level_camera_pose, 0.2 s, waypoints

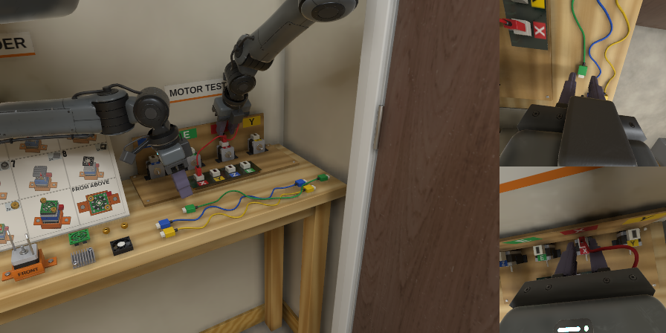R -82 372 1018, -25 85 47, 88 0 47, 27. L -166 413 738, 19 98 9, 41 0 -91, 27. Base. Camera 479, -1 44 90, 100 2 0
R480593504475585547588500547027 L459603434519598509541500409027 B500500500

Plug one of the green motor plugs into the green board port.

R482583499475585546588500548027
